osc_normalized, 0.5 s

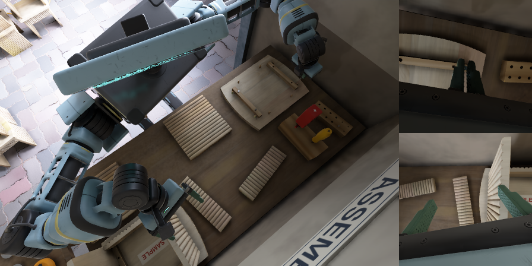R 503 -265 295, 53 3 -85, 2 -100 -3, 110. L 502 482 111, 12 33 -94, 96 -27 3, 6. Base. Camera 539 -192 880, -26 22 -94, 76 65 -6

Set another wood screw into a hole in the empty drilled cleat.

[0.000, 0.000, 0.000, 0.000, 0.000, 0.000, -1.00, -0.118, -0.030, -0.098, -0.019, 0.018, 0.184, 1.00, 0.000, 0.000, 0.000]
